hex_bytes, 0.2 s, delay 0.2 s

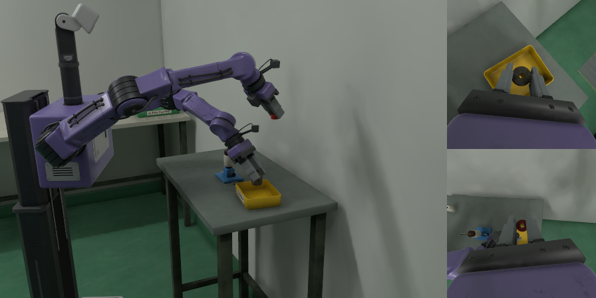R 159 331 1405, 53 76 38, 58 0 -81, 23. L 106 553 1438, 56 77 -30, -48 0 -88, 36. Base. Camera 1485, -1 30 95, 100 2 0

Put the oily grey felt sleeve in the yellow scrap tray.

800800800800800800FFF800800800800800800B95800800800
